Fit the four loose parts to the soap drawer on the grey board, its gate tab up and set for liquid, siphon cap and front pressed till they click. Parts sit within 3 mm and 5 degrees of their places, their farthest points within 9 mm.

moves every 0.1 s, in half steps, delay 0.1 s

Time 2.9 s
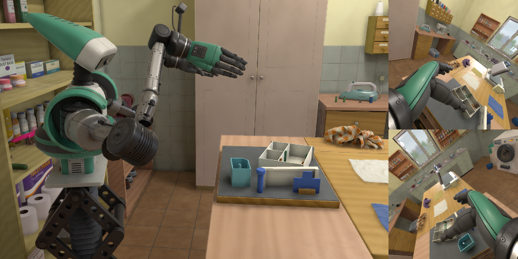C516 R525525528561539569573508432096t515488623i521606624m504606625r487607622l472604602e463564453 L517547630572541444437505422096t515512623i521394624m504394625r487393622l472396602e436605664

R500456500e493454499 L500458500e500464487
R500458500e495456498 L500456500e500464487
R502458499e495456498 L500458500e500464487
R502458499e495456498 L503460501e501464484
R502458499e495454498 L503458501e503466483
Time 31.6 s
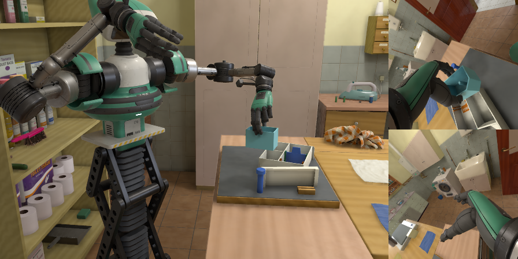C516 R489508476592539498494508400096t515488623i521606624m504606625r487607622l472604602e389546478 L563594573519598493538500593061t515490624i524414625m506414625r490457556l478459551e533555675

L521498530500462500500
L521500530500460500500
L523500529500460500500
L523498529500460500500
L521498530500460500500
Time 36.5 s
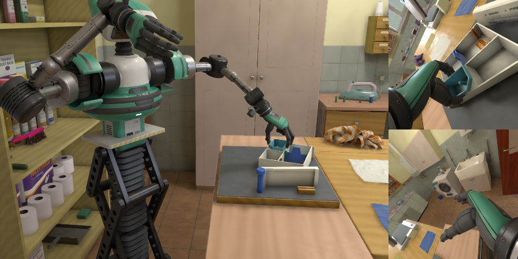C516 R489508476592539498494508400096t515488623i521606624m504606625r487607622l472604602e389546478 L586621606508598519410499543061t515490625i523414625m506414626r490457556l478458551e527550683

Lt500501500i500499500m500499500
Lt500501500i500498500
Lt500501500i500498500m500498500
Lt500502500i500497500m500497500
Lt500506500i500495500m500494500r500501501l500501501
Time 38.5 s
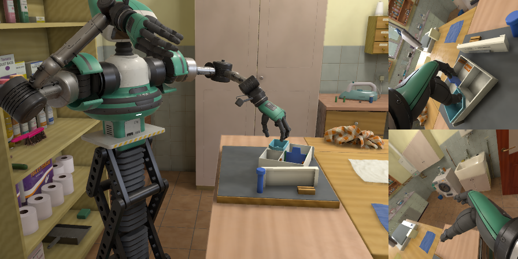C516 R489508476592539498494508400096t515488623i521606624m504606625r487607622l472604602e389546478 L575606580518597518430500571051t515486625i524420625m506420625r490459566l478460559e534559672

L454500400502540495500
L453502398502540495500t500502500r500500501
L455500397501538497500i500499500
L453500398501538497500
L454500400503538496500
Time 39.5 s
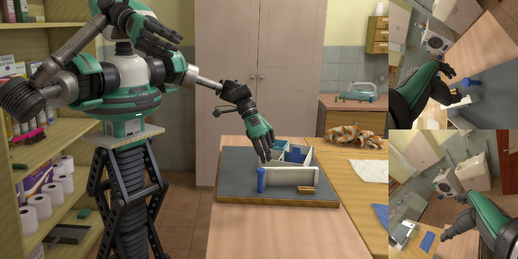C516 R489508476592539498494508400096t515488623i521606624m504606625r487607622l472604602e389545478 L555608533532595506485498599050t515486624i524421625m506421625r490460566l479460559e541574637

hold
hold
hold
L500510500499500498500i500501500
L500522500t500497500i500503500m500503500
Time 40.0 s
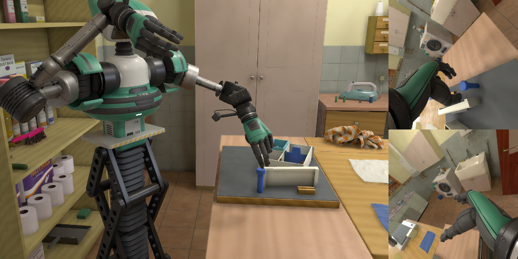C516 R489508476592539498494507400096t515488623i521606624m504606625r487607622l472604602e389546478 L554610532531595505487499599050t515486624i524421625m506421625r490460566l479460559e541574637

L501532502i500501500m500502500
L501532502t500492499i500503499m500504499r500500498l500500499e499504507
L501528502t500496500i500504500m500504500r500500501l500501500
L501522502t500496500i500505500m500505500r500500501
L498514501t500498501m500504501r500500501l500500501
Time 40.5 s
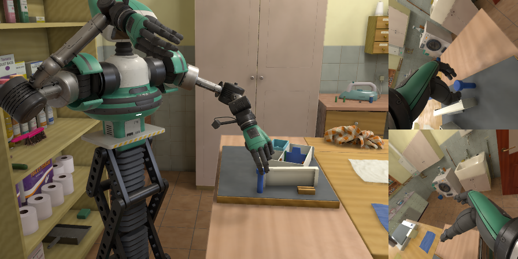C516 R489508476592539498494508400096t515488623i521606624m504606625r487607622l472604602e389546478 L554618532532595505487499599039t515479624i524425625m506426625r490460566l479461559e540576638

Lt500497500i500504500m500505500
Lt500497500i500504500m500505500
Lt500496500i500504500m500506500
Li500504500m500505500
Lt500496500i500504500m500505500
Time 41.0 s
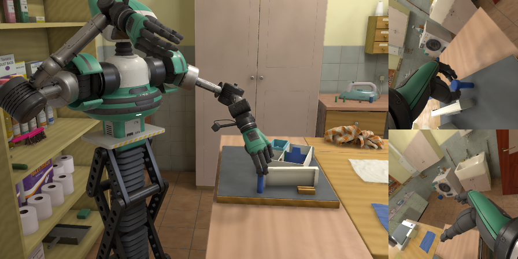C516 R489508476592539498494508400096t515488623i521606624m504606625r487607622l472604602e389546478 L554619532532595505487499599029t515476624i524431625m506433626r490460566l479461560e540576638

Lt500501500i500504500m500500499
Li500504500
Lt500498500i499500500m500502499
Lt501490498i500501499m500505499r500500499l500500499
L500496500t501486497i499503499m500507499r500500497l501500497
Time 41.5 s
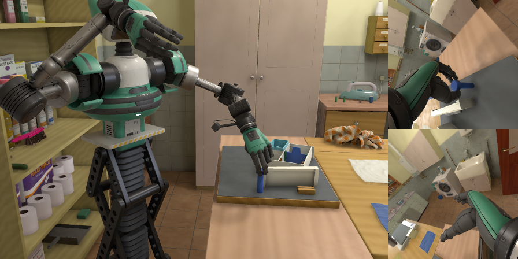C516 R489508476592539498494508400096t515488623i521606624m504606625r487607622l472604602e389546478 L554619532532595505487499599028t515477625i523434625m506434625r490460566l479461560e540576638

L500482500t501488497
L500462500t500490498i499505499r500500497
L501434502m499507497r500500497l501500498
L503414505t500490498l501500498
L510408526500506500500t500489498r500500497l500500498
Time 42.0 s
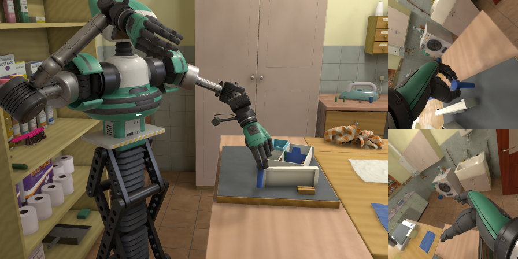C516 R489508476592539498494508400096t515488623i521606624m504606625r487607622l472604602e389546478 L554609532532595505487500599025t516475624i523434625m506435626r490460562l479461556e541573638

L521420552500512500500r500500497l500500498
L535450581500516500500t500487497m500507498l500500498
L542480597500520500500t500486496i500505498r500499497l500499498
L545498607501522502500t500485496i500506498m500508497l500499498
L545500607501522502500
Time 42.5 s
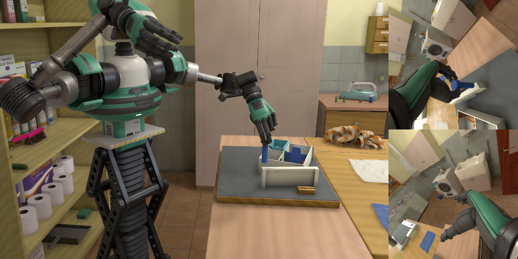C516 R489508476592539498494508400096t515488623i521606624m504606625r487607622l472604602e389546478 L561596549533594500500500600025t515474624i524434625m506435626r490460558l479460553e540564659

L544500605500522500500r500499499l500499499
L543500604500522500500i499506499l500499499
L546500604501522502500
L546500604501522502500r499499499l500499499
L547500606500522500500
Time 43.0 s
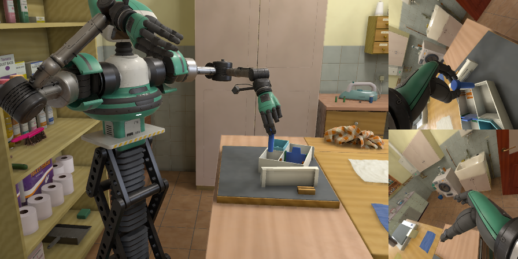C516 R489508476592539498494508400096t515488623i521606624m504606625r487607622l472604602e389546478 L573596576532595494519500598025t515474624i524434625m506435626r490459557l478459551e529551680

L546500604500522500500
L543500599503520501500
L536502589503518501500
L527512565500514500500
L516520537500508500500
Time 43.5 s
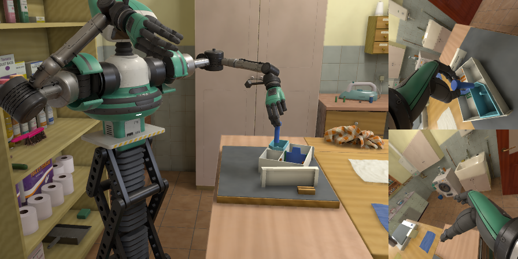C516 R489508476592539498494508400096t515488623i521606624m504606625r487607622l472604602e389546478 L583596601530595488535500594025t515474624i524434625m506435626r490458556l478458551e522542688

L507518514
hold
hold
hold
hold
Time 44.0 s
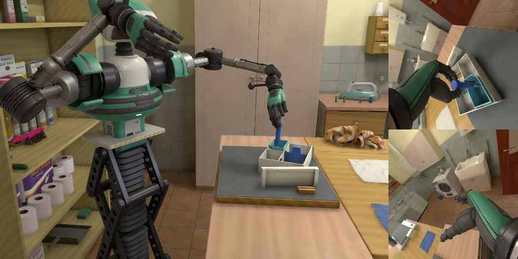C516 R489508476592539498494508400096t515488623i521606624m504606625r487607622l472604602e389546478 L585599604530595488537500593025t515474624i524434625m506435626r490458556l478458551e522542688

hold
L501508497500502500500
L501516497
L501518497
L502514499
L500512500
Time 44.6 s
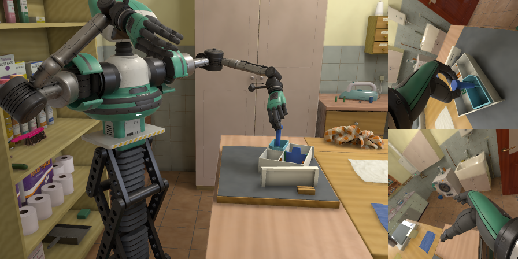C516 R489508476592539498494508400096t515488623i521606624m504606625r487607622l472604602e389546478 L585602604530595488538500592025t515474624i524434625m506435626r490458556l478458551e523543687

L500512500t499487496m500509496r500499499
L498512501
L500512500
L500508500
hold
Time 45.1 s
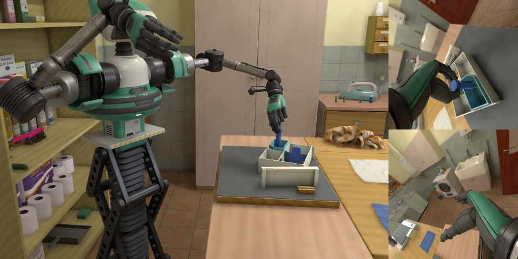C516 R489508476592539498494508400096t515488623i521606624m504606625r487607622l472604602e389546478 L585605604530595488538500592025t515475624i524435625m507435625r490457556l478458551e523544687

Lt501485497
hold
L500500500
L500512500
L500524500
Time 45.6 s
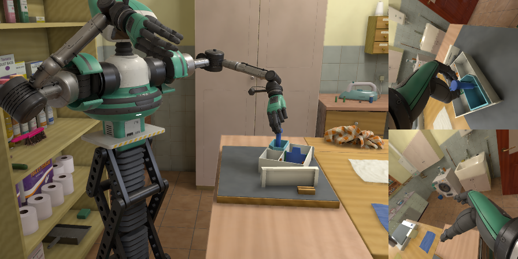C516 R489508476592539498494508400096t515488623i521606624m504606625r487607622l472604602e389546478 L585606604530595488538500592025t515475624i524435625m507435625r490457555l478458551e523544687

L501538497498500501500
L501544497
L501540497
L500530500
L500522500
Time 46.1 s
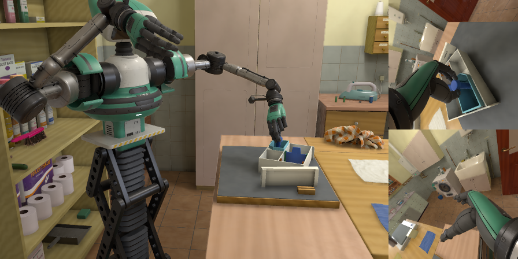C516 R489508476592539498494507400096t515488623i521606624m504606625r487607622l472604602e389546478 L585616603530595487538501592025t515475624i524435625m507435625r490457555l478458551e525547686

L500518500
L500518500
L500516500501500502500
hold
hold
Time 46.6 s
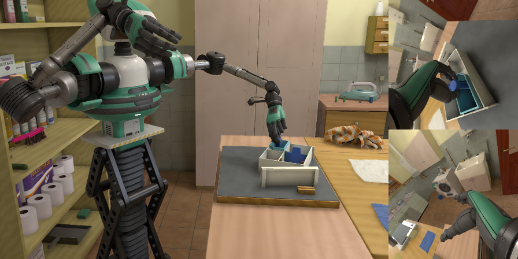C516 R488508476592539498494507400096t515488623i521606624m504606625r487607622l472604602e389546478 L585616603530594487538501593024t513475624i524436625m506435624r490457555l478458551e525547685

L503520501t504482496m499510497
L502524499t505473492i499510497m499514495r500500501l500500501
Lt505472490m499515494
Lt504471490i498511496m500513495
Lr500500499l501500500
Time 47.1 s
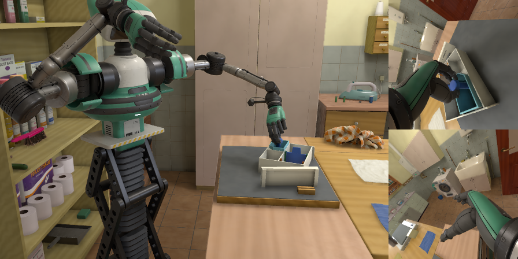C516 R488508477592539498494507400096t515488623i521606624m504606625r487607622l472604602e389546478 L585617603531594486538501593023t513474624i524436625m506436624r490457556l478458551e525547685

hold
L501522502
L500524500
L500530500
L502534499
L503536501
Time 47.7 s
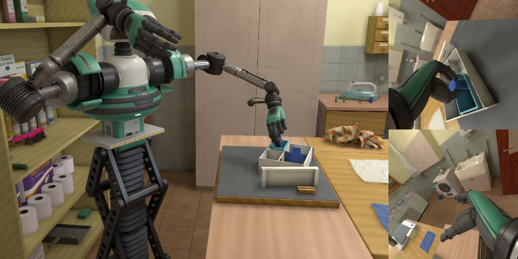C516 R488508477592539498494507400096t515488623i521606624m504606625r487607622l472604602e389546478 L585617603531594486538501593023t512475624i523437624m506436624r490457556l478458551e525547685

L503536501
hold
hold
L503524501
L503514501t504478494i499508498m500510497
L503504501t501492498i500503499m500504499
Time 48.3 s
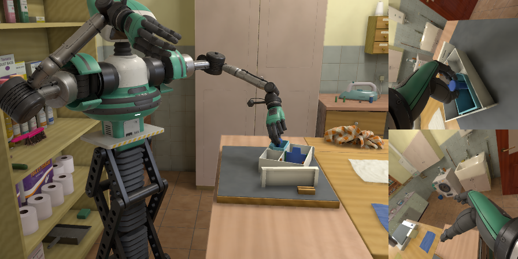C516 R488508476592539498494508400096t515488623i521606624m504606625r487607622l472604602e389546478 L585617603531594486538501593023t512475624i523437624m506436624r490457556l478458551e525547685

L502498499t500501500i500499500m500500499
L502494499t500501500m500499500
L502490499t499502500i500498500m500498500
L500490500t500502500i500498500m500498500
Lt500505500i500494500m500493500r500501501l500501501
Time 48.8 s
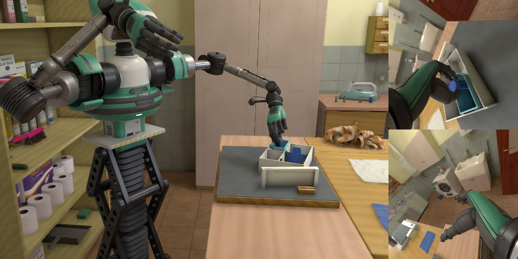C516 R489508476592539498494508400096t515488623i521606624m504606625r487607622l472604602e389546478 L585616603530595487538501592029t512478624i524434624m506434624r490457556l478458551e525547685

Lt502504500i500493501m500493501r500503503l500500503
Li500494501m500494501r500502506l500501504
L500498500t502500500i500496501m500497501l501502506
L500486500r500500503
L499468498t501498500r500500505l501502504
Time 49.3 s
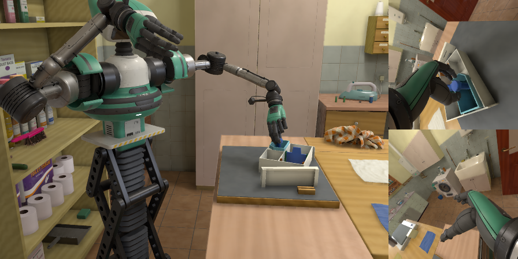C516 R489508476592539498494508400096t515488623i521606624m504606625r487607622l472604602e389546478 L585615603529595487538501592040t514481624i523426625m506426625r490460562l479460557e525546686

L499448489501498502500m500501500r500500502l500500502
L500440473500494504500r500500502l500500502
L501458437500488509500r500500502l500500501
L501482404500482513500
L501498386499480516500e548556435
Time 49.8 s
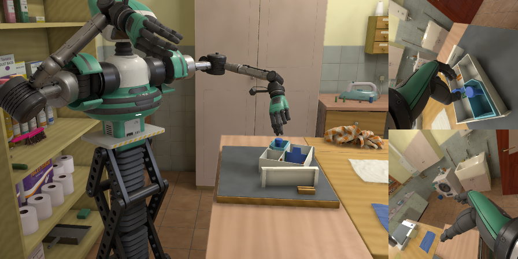C516 R489508477592539498494507400096t515488623i521606624m504606625r487607622l472604602e389546478 L585604592525596489531503595038t514480624i523426625m506427625r490460566l479461560e529551681

L502498384499478516500
L502498384498478514500
L498500385499478516500
L499500387499480516500
L500502389500480513500
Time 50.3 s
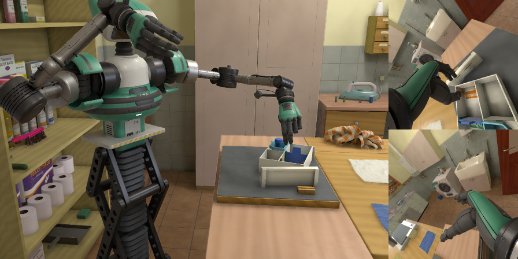C516 R489508476592539498494507400096t515488623i521606624m504606625r487607622l472604602e389546478 L585604562512599492512507599038t514480624i523426625m506427625r490460566l479461560e540563659

L499518401499480512500
L500534416498484510500
L501546451499490507500
L499544480
L499530498i500501500
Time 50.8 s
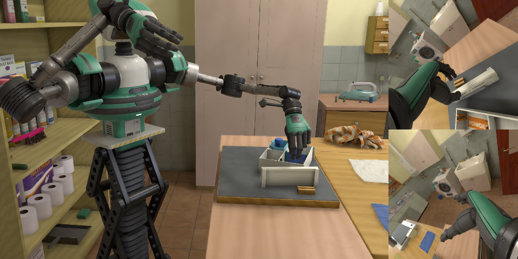C516 R489508476592539498494508400096t515488623i521606624m504606625r487607622l472604602e389546478 L585612545504600493500507600038t514480624i523426625m506427625r490460566l479461560e542568644

hold
hold
hold
L500510500t501501500
L501522502t501498500i500502500m500503500e500500500
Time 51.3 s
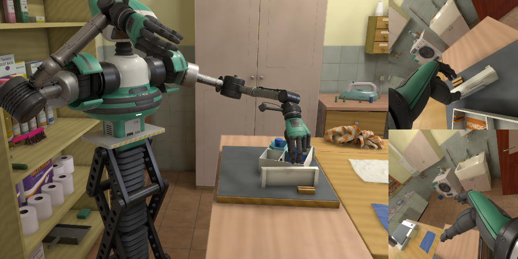C516 R489508476592539498494508400096t515488623i521606624m504606625r487607622l472604602e389546478 L585614545505600493500507600038t515480624i523427625m506427625r490460566l479461560e542569644

L501532502i500501500m500501500
L501532502t500493499i500503499m500503499r500499498l500500498
L498532501t500497500i500504500m500504500r500499500l501500500
L500522500t500497500m500505500
L500512500t500498501i500503501r500500501l500500501
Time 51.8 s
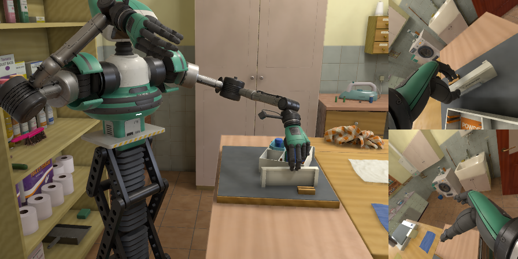C516 R489508476592539498494507400096t515488623i521606624m504606625r487607622l472604602e389545478 L585622545505600493500507600029t515475624i523431625m506432625r490459566l479461559e541571644

Li500504500m500505500
Lt500497500i500505500m500505500
Lt500496500i500505500
Lt500495500i500505500m500505500
Li500505500m500505500
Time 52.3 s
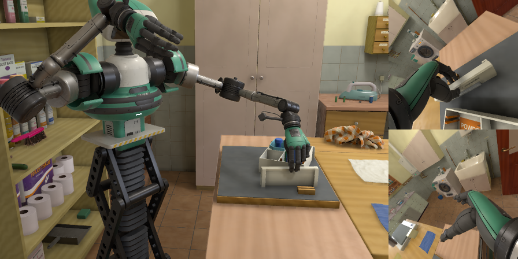C516 R489508476592539498494508400096t515488623i521606624m504606625r487607622l472604602e389545478 L585622545505600493500507600018t515471624i523438626m506438625r490459566l478461560e541571644

Lt500501500i500505500m501500500
Lt500497499i500501499m500501499
Lt500490497i500503498m500503498r500500498l501500498
Lt501484496i499504498m499506498r500500497
L500496500t501484495i499506498m500507497l501500497
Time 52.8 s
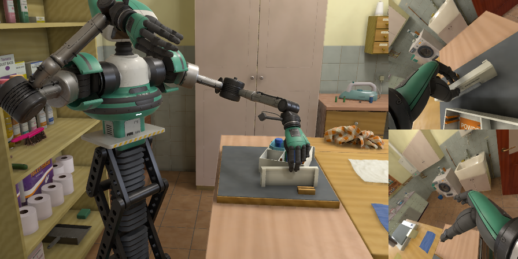C516 R489508476592539498494508400096t515488623i521606624m504606625r487607622l472604602e389545478 L585622545505600493500507600016t515470624i524439625m506439625r490459565l479461558e541571644

L500482500t501486496r500500497
L500464500i499507498r500500497l501500497
L500438500
L500416500r500500497l500500498
L501398502l500500498
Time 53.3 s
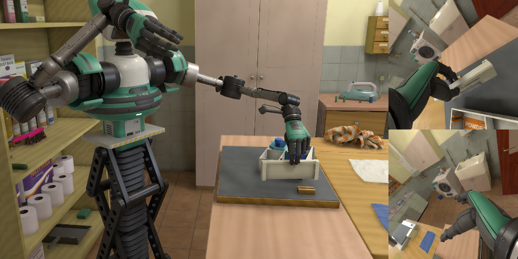C516 R489508476592539498494508400096t515488623i521606624m504606625r487607622l472604602e389545478 L585611545505600493500507600015t515469624i524439625m507439625r490460561l479461555e542567644

L503398512500502500500
L512422543501508502500r500499497l500499498
L523454576501514502500e499474540
L531482596500516500500
L532494604500518500500
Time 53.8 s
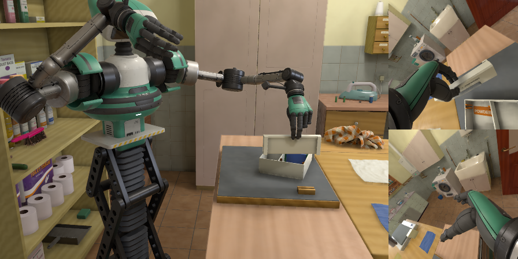C516 R489508476592539498494508400096t515488623i521606624m504606625r487607622l472604602e389546478 L589594558505600492508507599015t515469624i524439625m507439625r490459557l479460552e543561652

L533498606500518500500t502487496r499499499l500499499
L532500604501518502500
L531500602501520502500
L531500602503520501500
L532500604502518499500
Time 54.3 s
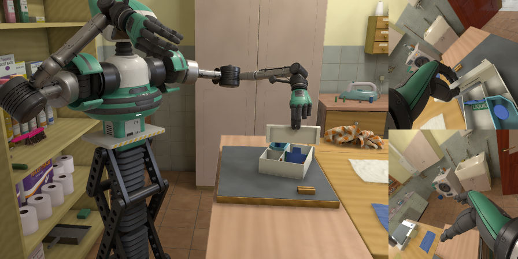C516 R489508476592539498494508400096t515488623i521606624m504606625r487607622l472604602e389546478 L597594585503600492525507597015t516469624i524439625m507439625r490458556l478459551e540559661

L532500604500518500500
L532502604501518502500
L532502600503518501500
L527516585502516499500
L520532566502512499500
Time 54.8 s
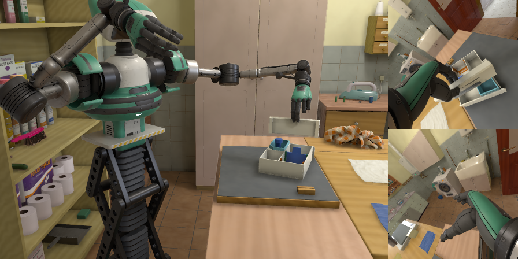C516 R489508477592539498494507400096t515488623i521606624m504606625r487607622l472604602e389546478 L605595610502600491539508592015t516469624i524439625m507439625r490458556l478459551e540558662

L512542539503508501500
L505538515e500504491
L500524504
hold
L500500500
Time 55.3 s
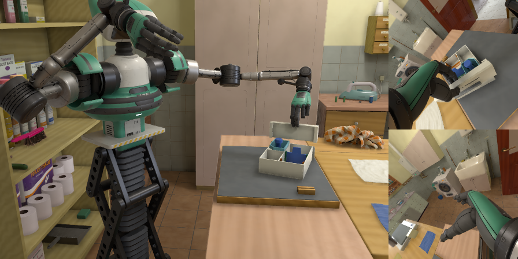C516 R489508476592539498494508400096t515488623i521606624m504606625r487607622l472604602e389546478 L607603616501600492542507590015t516469624i524439625m507439625r490458556l478459551e540558660

hold
hold
L501508497502502499500
L502516495503504501500
L502518495503504501500
